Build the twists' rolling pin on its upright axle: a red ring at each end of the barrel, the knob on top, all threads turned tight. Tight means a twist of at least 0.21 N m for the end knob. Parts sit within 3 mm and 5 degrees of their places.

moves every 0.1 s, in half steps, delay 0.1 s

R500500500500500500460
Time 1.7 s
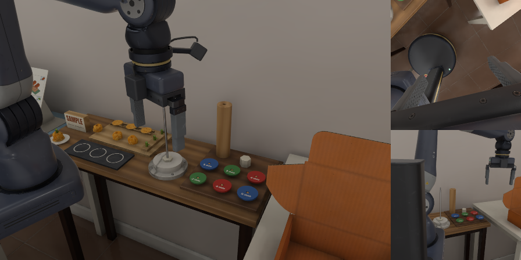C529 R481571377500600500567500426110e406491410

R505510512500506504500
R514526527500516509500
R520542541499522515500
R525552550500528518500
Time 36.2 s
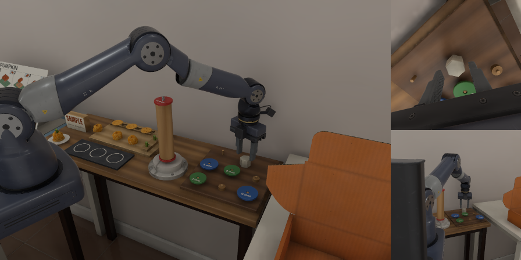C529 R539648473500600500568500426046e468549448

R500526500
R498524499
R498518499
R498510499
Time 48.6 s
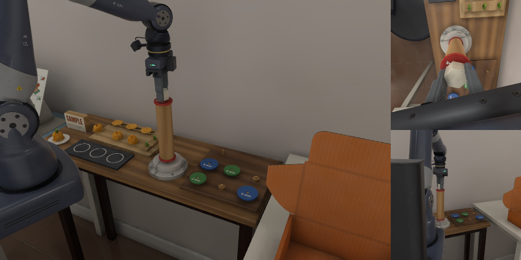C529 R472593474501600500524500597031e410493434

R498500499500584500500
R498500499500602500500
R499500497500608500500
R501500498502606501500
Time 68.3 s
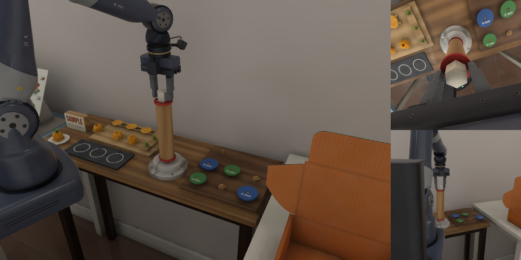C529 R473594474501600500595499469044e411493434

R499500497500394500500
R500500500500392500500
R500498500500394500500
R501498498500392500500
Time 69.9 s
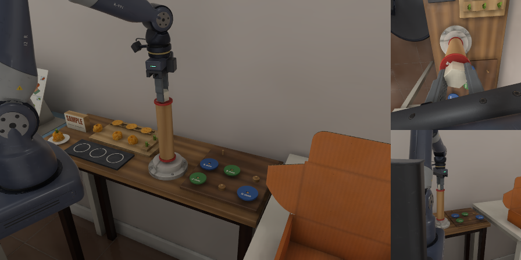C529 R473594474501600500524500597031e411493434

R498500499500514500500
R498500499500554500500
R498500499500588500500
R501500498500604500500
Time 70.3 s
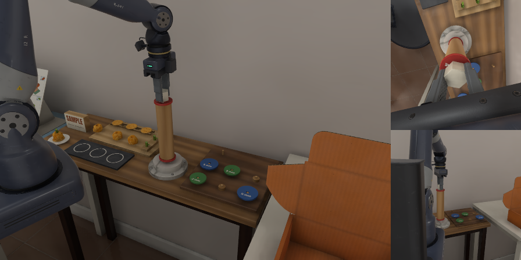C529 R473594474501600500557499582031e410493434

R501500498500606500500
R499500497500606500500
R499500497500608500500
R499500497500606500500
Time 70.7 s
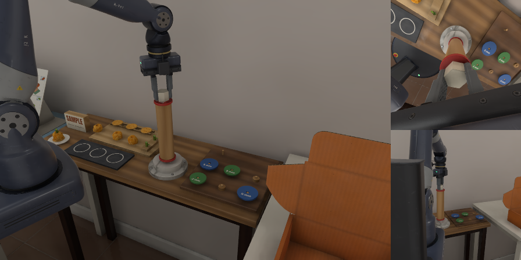C529 R473594474501600500597499525031e411493434

R500500500500606500500
R498500499500606500500
R499500497500606500500
R499500497502606501500
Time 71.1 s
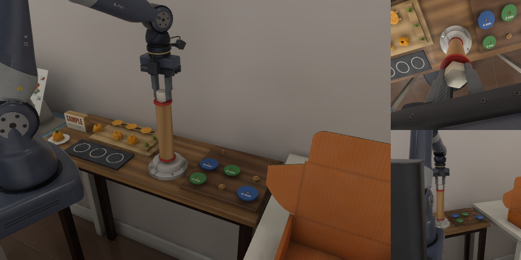C529 R472594474501600500585499447031e411493434

R501500498502606501500
R500500500500606500500
R500500500500606500500
R498500499500606500500
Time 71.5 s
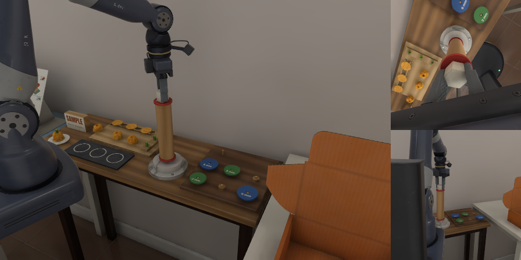C529 R473594474501600500520500402031e411493434

R499500497502606501500
R499500497502606501500
R500500500500606500500
R500500500500608500500
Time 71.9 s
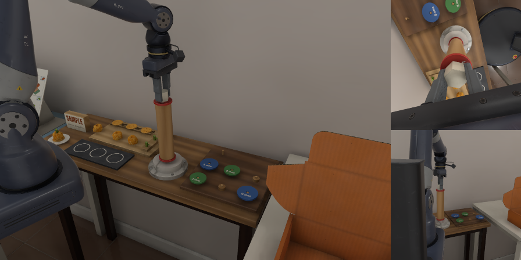C529 R473594474501600500443501418031e411493434

R498500499500606500500
R499500497500608500500
R498500499500608500500
R500500500500608500500
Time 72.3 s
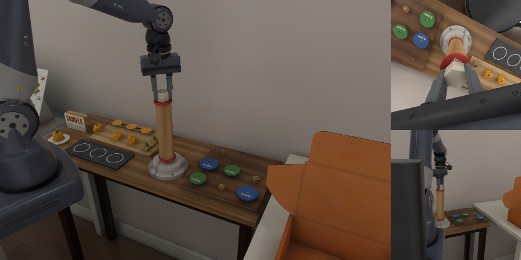C529 R473594474501600500400501494031e411493434

R500500500500594500500
R501500498500554500500
R499500497500518500500
hold
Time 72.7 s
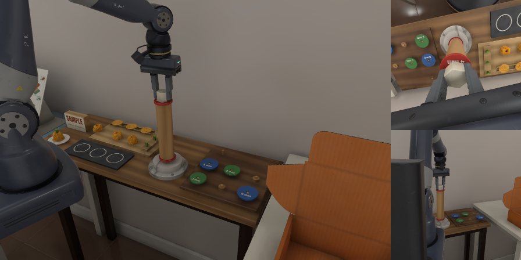C529 R473594474501600500407501536031e411493434

hold
R498500499500502500519
hold
hold
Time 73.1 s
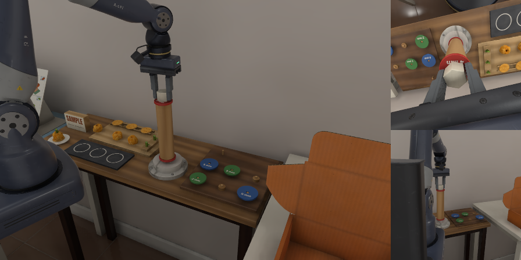C529 R472594474501600500407501537044e411493434

hold
R501494498500500500530
R501478498
R501458498
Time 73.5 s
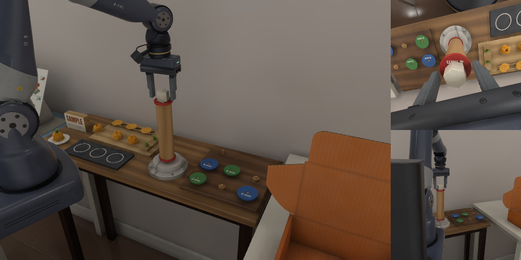C529 R473592474501600500407501537068e410493433

R500438500
R500424500
R498424499
R501432498
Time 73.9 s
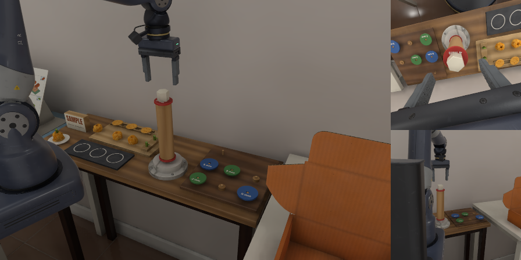C529 R472577474501600500407501537080e405491430

R501450498
R501466498
R500484500
hold
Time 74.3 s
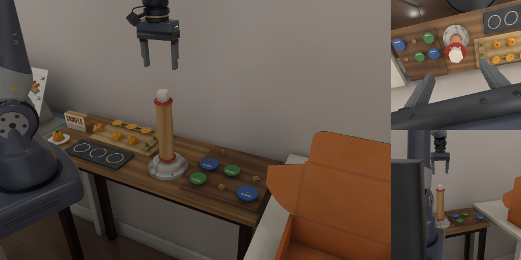C529 R473569474501600500407501537080e403491429

hold
hold
hold
hold
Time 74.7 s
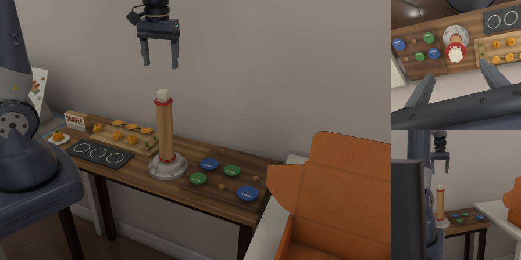C529 R473569474501600500407501537080e403491429

hold
hold
hold
hold
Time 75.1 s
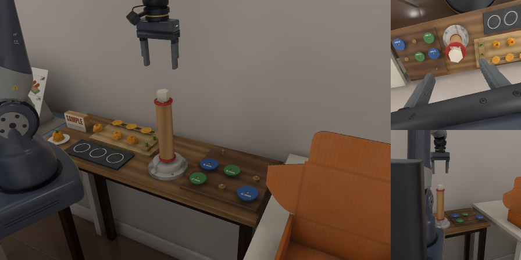C529 R473569474501600500407501537080e403491429

done
